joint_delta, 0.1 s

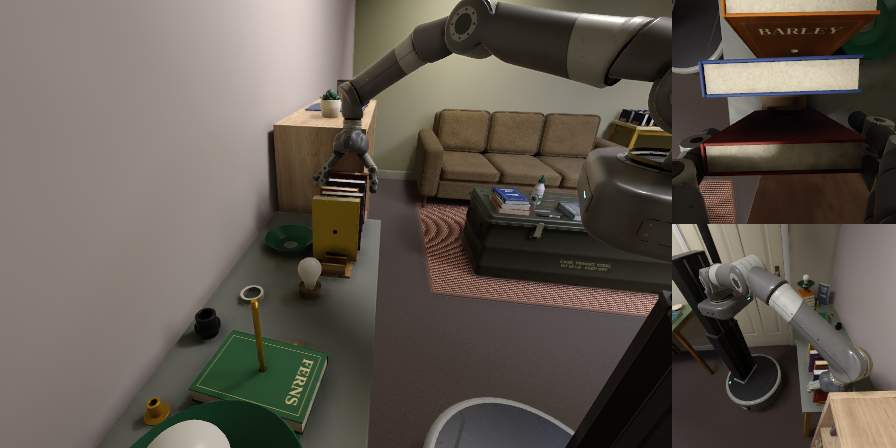R joints 22 71 6 48 -21 80 -62, 737 -209 139, -7 15 -99, 95 32 -2, 136, tips 0 -81 176, 30 79 179, 0 79 179, -30 122 159. Torso joints 902. Base. Camera 248 660 510, 47 -75 -46, -85 -53 2

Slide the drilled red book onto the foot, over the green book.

R500503501501502492502501t500499500i500500500m500501500r500503497 B500500500
